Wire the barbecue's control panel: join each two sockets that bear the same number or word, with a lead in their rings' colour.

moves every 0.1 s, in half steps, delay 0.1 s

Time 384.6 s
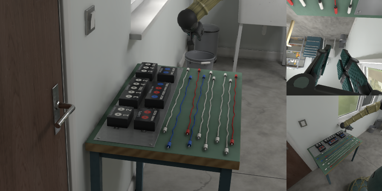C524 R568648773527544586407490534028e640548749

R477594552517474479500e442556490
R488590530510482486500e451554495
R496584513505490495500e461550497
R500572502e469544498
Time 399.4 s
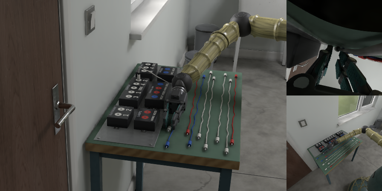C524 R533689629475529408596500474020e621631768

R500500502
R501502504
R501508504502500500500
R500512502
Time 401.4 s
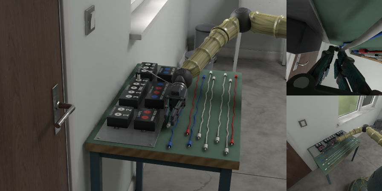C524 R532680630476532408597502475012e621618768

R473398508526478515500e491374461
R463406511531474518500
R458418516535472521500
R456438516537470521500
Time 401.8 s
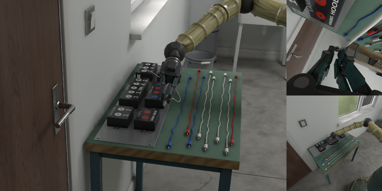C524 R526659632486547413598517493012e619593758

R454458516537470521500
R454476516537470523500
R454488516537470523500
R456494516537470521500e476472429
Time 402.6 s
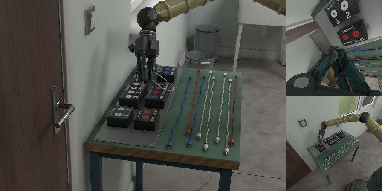C524 R507649640497585447579535551012e610576727

R461500513537468523500
R463502513537470523500
R467502512537470523500
R469504512537470523500
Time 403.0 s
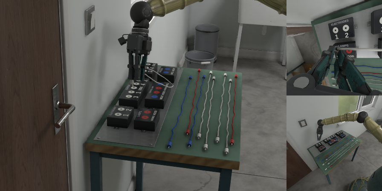C524 R498649643492595470558529576012e608572714

R471506510537468523500
R477516507537468523500e498486456
R483532506537470521500e499488462
R490554503533474520500e499492466
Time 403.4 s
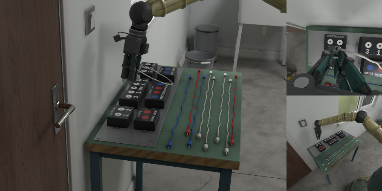C524 R493651646480598493535513593012e608568704

R498570498526478517500
R501578496515486510500
R502574498507492505500
R502562500
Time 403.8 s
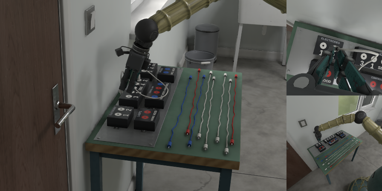C524 R492666646470595506521501598012e607570699

R502544500e488520498
R502524498e492514501
Re496506501
hold
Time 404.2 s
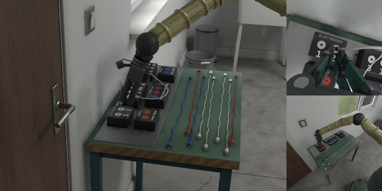C524 R492674646470595506520500598012e605573699

hold
R502500502502500500500
R502502502504500497500
R500506502504500497500
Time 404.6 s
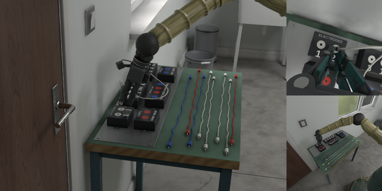C524 R492674646470595507520499598012e605573698

R500514502
R500520502502500500500
R502522500
R502522500
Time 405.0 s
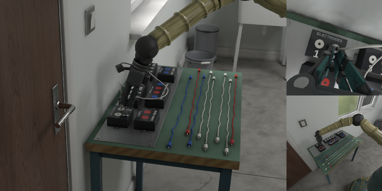C524 R492678647471595508520498598012e605574697

R502522500
R500526500
R500528500
R500524500
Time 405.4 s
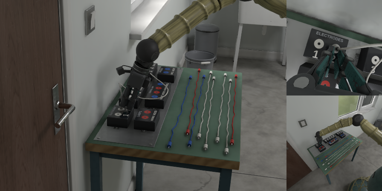C524 R492680647469595509520498598012e604574696

hold
R502516500
R502510500e495512509
R502502502
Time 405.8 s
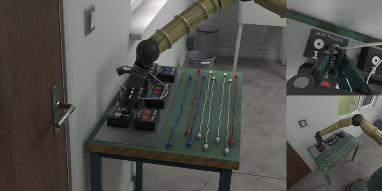C524 R492680647469595509520498598012e604575697

R502496502
hold
R502496500
hold
hold
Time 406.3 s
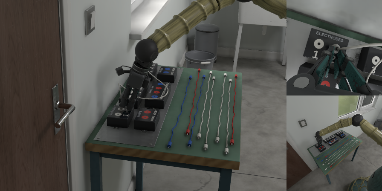C524 R492680647471595508520498598012e604575697

R502496500500500500516
hold
hold
hold
hold
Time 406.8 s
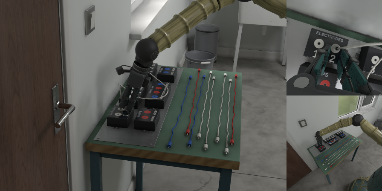C524 R492679647471595508520498598028e604575698

hold
R504480499
R510460499
R518434496
R521418493500502498500e524456511
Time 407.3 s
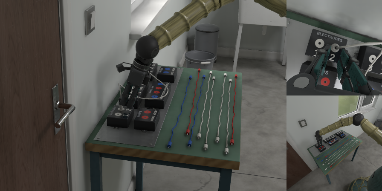C524 R494674646471595508520498598028e607569698

R521408493493508495500
R521414493485512490500
R520432485477518483500
R523454473469526478500
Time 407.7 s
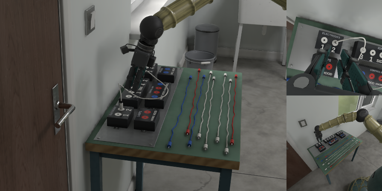C524 R498655645476597503526504596028e611563703

R525478462465530477500
R529490458465530477500e490528534
R530492454462530475500
R530494452460532475500
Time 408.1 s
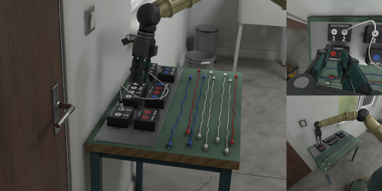C524 R504649636491598482549520585028e610567709

R533496449462532475500
R535494449462532475500
R535494449460532475500
R536496451460532475500
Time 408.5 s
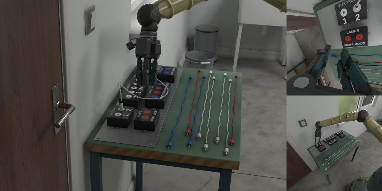C524 R512648625501590456571530563028e609571717

R536498451462530475500
R536496451462530475500e499536553
R534498451460532475500
R534500455460532475500
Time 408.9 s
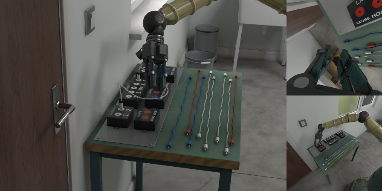C524 R519647615503574433589529536028e610577727

R534508455460532475500
R536522455460532475500
R533542459461532477500
R530562466463530477500
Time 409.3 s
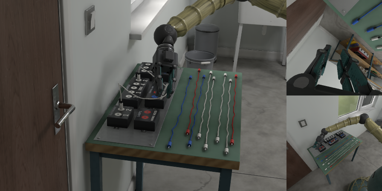C524 R527650605496553415598518506028e610588738

R523582475467528478500
R514596484471524482500
R507596495480516487500e494634531
R502588502489508493500e496608517
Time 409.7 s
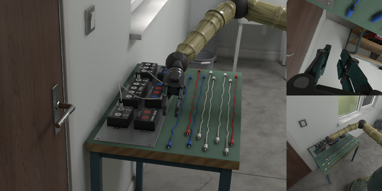C524 R531667600485534407599502485028e608614746

R500568502
R500546498498502500500
R500522498
hold
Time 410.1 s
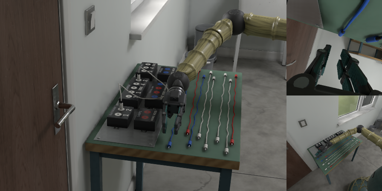C524 R531680600484531406598500483028e607625747

hold
R502500500
hold
hold
R502506500500500500492
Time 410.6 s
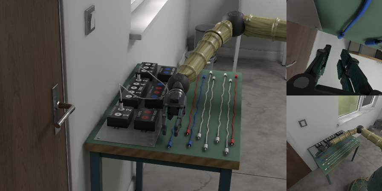C524 R531680600483531406598500483028e608625747

R502512500
R502522500
R500528500
R500532498
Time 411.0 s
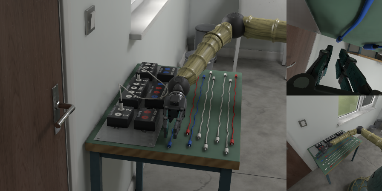C524 R532685600483531406598500483020e607628747

R500530498
R502524500
R500516500
R500508500
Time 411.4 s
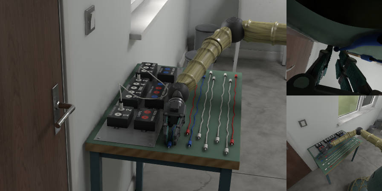C524 R532690600483531406598500483020e607632746

hold
hold
R500506500500500500480
hold
hold
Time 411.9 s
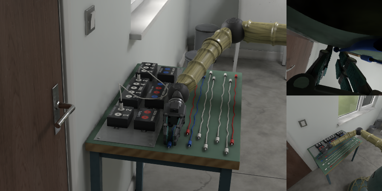C524 R532690600484530406599500483014e607633747

hold
hold
hold
R498486500
R498462500
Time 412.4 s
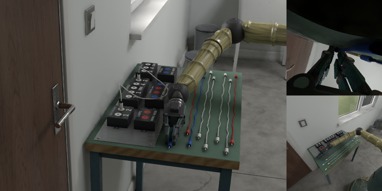C524 R532690600484530406599500483012e607632747

R498426502506496503500
R499400510511492507500e502396498
R494390529520484511500e510376499
R491394552526476517500e518366496
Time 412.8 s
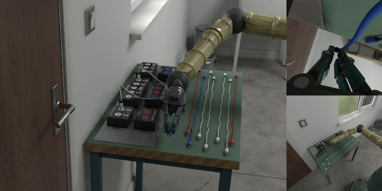C524 R531673602486535407599504487012e608612747

R487404570533472522500e523366493
R487420581538470525500e527378490
R486444587540468525500e525402489
R486466589540468525500e520424487
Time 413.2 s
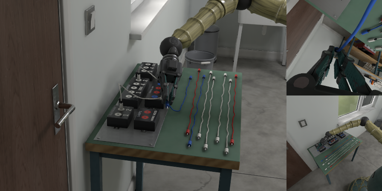C524 R528654618497555417597522511012e614587746

R488482588540468525500e518438487
R490488588542468525500e516446488
R489492586542468525500e516450488
R491494584540468525500
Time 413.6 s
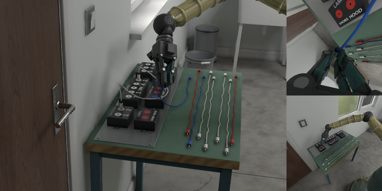C524 R526649637502577436586532541012e618575745

R493496584540468525500
R493496584540468525500
R495498581540468525500e521458493
R497500579540468525500e524460497
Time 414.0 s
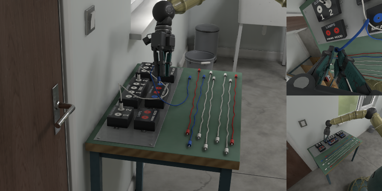C524 R524648656498592460566531568012e623565744

R498502577540468525500e525458495
R499502571540468525500e525458495
R502510560540466527500e525458491
R503524552540468527500e520460485
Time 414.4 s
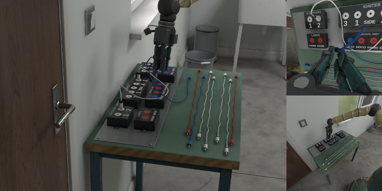C524 R524649672486598485542519588012e629556743

R505548534535472523500e509470477
R506568513531476518500e493482467
R505580503520484511500e484500468
R502580500509492505500e479512477
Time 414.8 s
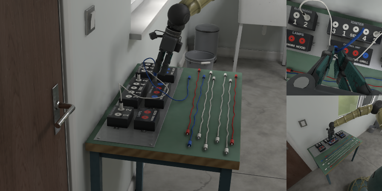C524 R524660678472596504522502597012e629553738

R502564500e478518487
R502544498e483516492
R502524498e492510497
R502508498502500502500e498504498
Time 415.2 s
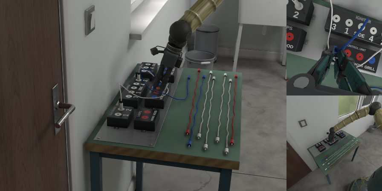C524 R525672678471595506520500598012e625556736

hold
R500500500500500500500
hold
hold
